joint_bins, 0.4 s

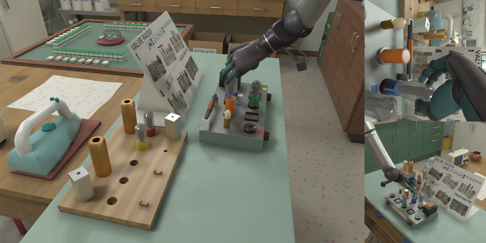R joints 34 48 -14 104 -74 -46 -11, 524 -301 146, 43 -43 -79, 71 71 0, 28, tips 13 24 124, 24 67 124, 6 66 124, -10 43 56, -22 42 51. Torso joints 754. Base. Camera 476 513 525, 21 -80 -56, -97 -24 -1

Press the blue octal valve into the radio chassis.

128 127 128 128 127 128 128 35 127 122 131 128 131 129 128 130 129 128 128 128 128 128 128 128 128 128 128
